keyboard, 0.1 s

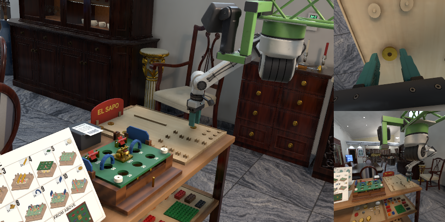R 191 682 1708, 0 100 0, -54 0 -84, 41. Base. Camera 720, 3 35 94, 100 -8 0

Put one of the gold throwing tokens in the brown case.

> f5
